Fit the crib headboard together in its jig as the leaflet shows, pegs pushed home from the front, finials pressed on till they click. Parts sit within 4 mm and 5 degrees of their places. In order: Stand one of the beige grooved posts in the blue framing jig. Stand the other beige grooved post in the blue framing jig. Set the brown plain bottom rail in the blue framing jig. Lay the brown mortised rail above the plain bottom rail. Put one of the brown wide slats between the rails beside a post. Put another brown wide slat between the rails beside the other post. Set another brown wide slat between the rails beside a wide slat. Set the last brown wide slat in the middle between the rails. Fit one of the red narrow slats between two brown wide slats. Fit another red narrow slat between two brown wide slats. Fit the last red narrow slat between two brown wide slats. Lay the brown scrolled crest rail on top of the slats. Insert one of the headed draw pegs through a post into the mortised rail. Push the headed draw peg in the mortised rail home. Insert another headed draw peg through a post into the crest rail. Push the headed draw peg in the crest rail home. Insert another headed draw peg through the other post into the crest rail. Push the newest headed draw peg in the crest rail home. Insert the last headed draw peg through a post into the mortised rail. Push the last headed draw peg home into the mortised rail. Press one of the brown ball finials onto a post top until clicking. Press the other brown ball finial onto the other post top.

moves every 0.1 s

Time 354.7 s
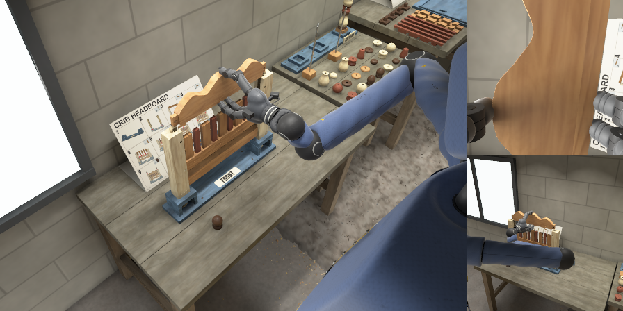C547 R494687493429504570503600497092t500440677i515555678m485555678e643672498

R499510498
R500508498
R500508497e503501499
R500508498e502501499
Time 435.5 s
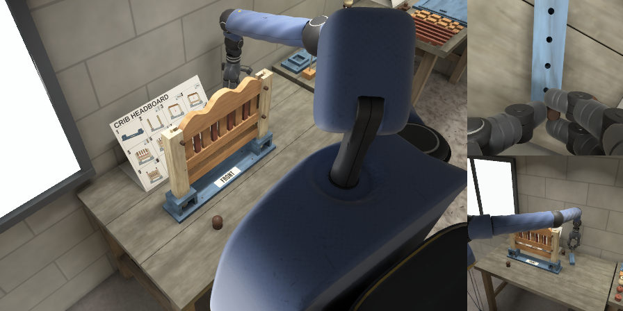C547 R499769590497600495464494407000t500491677i515508678m485512678e568651513

R501463489503499502500e527474503
R503461482505498504500e543467503
R503461477507498506500
R504461475507498507500
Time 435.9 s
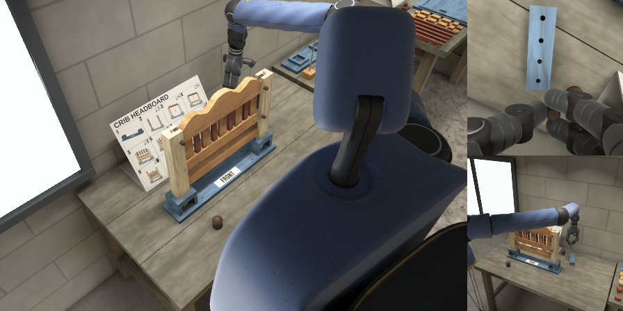C547 R500754584492600502466499406000t500491677i515508678m485512678e587638514

R504456471508497508500
R503450468510497509500
R504445464511497510500
R504442463512496510500
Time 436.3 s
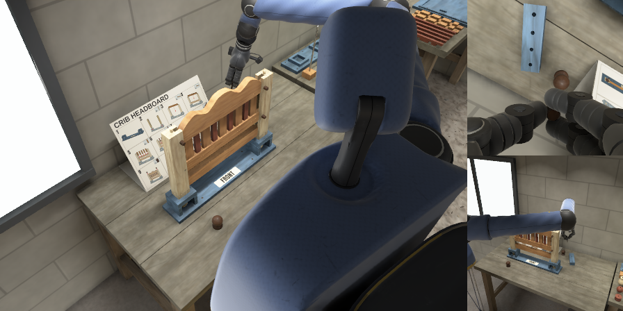C547 R501735572480597516470509405000t500491677i515508678m485512678e614632511

R505441462512496510500
R504442463511496511500
R504443463511496511500
R504443463512496510500
